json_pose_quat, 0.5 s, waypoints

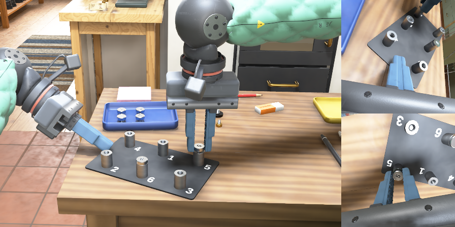R 664 -223 863, 0 0 -100, 66 75 0, 17. L 803 -128 838, -66 -48 -58, -71 64 28, 0. Camera 234 258 1227, 65 -62 -43, -69 -73 1
{"right": {"position": [0.664, -0.223, 0.863], "rotation": [0.001, -0.351, -0.936, 0.000], "gripper": 0.017}, "left": {"position": [0.803, -0.128, 0.838], "rotation": [0.453, 0.418, -0.785, 0.063], "gripper": 0.000}}

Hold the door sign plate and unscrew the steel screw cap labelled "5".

{"right": {"position": [0.664, -0.223, 0.864], "rotation": [0.001, 0.205, -0.979, 0.001], "gripper": 0.001}, "left": {"position": [0.803, -0.128, 0.835], "rotation": [0.450, 0.419, -0.786, 0.061]}}
